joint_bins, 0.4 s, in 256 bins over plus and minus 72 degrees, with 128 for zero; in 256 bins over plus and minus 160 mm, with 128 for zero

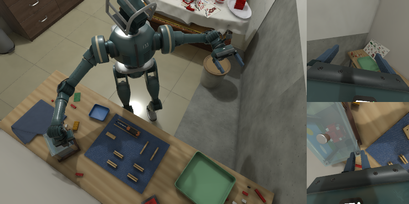R joints 51 52 -30 64 -123 102 163, 508 -509 143, 1 0 -100, -22 97 0, 18. L joints -14 77 57 128 56 -64 -143, 441 451 523, 98 16 -13, 16 -99 1, 110. Torso joints 410. Base. Camera 965 -102 1308, -47 12 -88, 23 97 1

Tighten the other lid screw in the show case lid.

132 130 128 133 129 134 129 142 128 128 128 128 128 128 128 255 128 128 128 128
